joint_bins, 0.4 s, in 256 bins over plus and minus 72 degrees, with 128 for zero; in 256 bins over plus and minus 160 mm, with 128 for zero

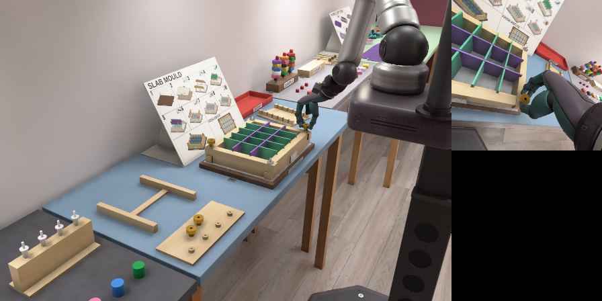R joints 59 54 22 138 -5 -41 -29, 357 -144 947, 2 2 -100, 96 -29 1, 18, tips 12 28 124, 24 61 125, 5 62 124, -10 41 56, -22 42 51. Torso joints 860. Base. Camera -125 1206 1524, 46 -77 -44, -86 -52 1

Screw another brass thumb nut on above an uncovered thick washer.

106 133 143 119 218 103 152 10 128 126 128 128 130 128 128 129 129 127 130 127 128 128 128 128 128 128 128
